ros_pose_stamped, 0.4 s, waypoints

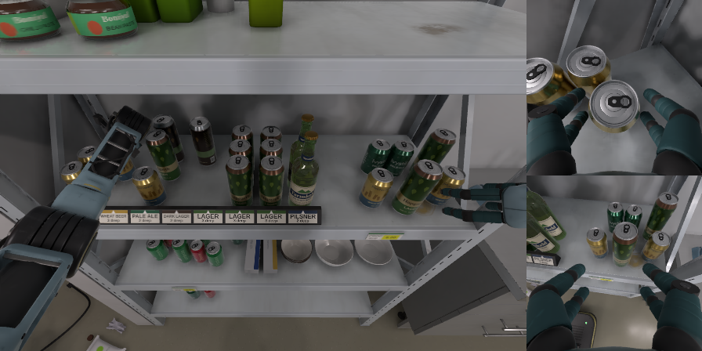R 416 -403 207, 70 9 -71, 14 -99 0, 75, tips 19 -46 131, 19 46 131, -19 46 131, -19 -45 131. L 684 456 91, 30 64 -71, 90 -43 0, 77, tips 19 47 131, 19 -46 131, -19 -46 131, -19 46 131. Base. Head 0 45. Camera 135 -1 556, 70 0 -71, 0 -100 0
right_pose: {position: {x: 0.4163, y: -0.4032, z: 0.2075}, orientation: {x: -0.922, y: -0.064, z: -0.382, w: 0.025}}
right_gripper: {position: 0.0752}
right_thumb: {thumb_x: 0.0189, thumb_y: -0.0458, thumb_z: 0.1306}
right_index: {index_x: 0.0186, index_y: 0.0456, index_z: 0.1311}
right_middle: {middle_x: -0.0186, middle_y: 0.0459, middle_z: 0.1309}
right_ring: {ring_x: -0.0186, ring_y: -0.0453, ring_z: 0.1313}
left_pose: {position: {x: 0.6842, y: 0.4561, z: 0.0915}, orientation: {x: -0.781, y: -0.494, z: -0.324, w: 0.203}}
left_gripper: {position: 0.0766}
left_thumb: {thumb_x: 0.0185, thumb_y: 0.0466, thumb_z: 0.1307}
left_index: {index_x: 0.0186, index_y: -0.0462, index_z: 0.1309}
left_middle: {middle_x: -0.0186, middle_y: -0.0461, middle_z: 0.1312}
left_ring: {ring_x: -0.0186, ring_y: 0.0462, ring_z: 0.1312}
base: {forward: 0.0000, left: 0.0000, turn_left: 0.000}
head: {pan: -0.001, tilt: 0.786}

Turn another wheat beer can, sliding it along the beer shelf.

right_pose: {position: {x: 0.4165, y: -0.4030, z: 0.2075}, orientation: {x: -0.922, y: -0.064, z: -0.382, w: 0.025}}
right_index: {index_x: 0.0186, index_y: 0.0449, index_z: 0.1311}
right_middle: {middle_x: -0.0186, middle_y: 0.0458, middle_z: 0.1309}
right_ring: {ring_x: -0.0186, ring_y: -0.0455, ring_z: 0.1313}
left_pose: {position: {x: 0.6844, y: 0.4562, z: 0.0914}, orientation: {x: -0.781, y: -0.494, z: -0.324, w: 0.203}}
left_gripper: {position: 0.0461}
left_thumb: {thumb_x: 0.0185, thumb_y: 0.0291, thumb_z: 0.1294}
left_index: {index_x: 0.0186, index_y: -0.0257, index_z: 0.1290}
left_middle: {middle_x: -0.0186, middle_y: -0.0260, middle_z: 0.1293}
left_ring: {ring_x: -0.0186, ring_y: 0.0261, ring_z: 0.1293}
base: {forward: 0.0000, left: -0.0001, turn_left: 0.000}
head: {pan: 0.001, tilt: 0.786}
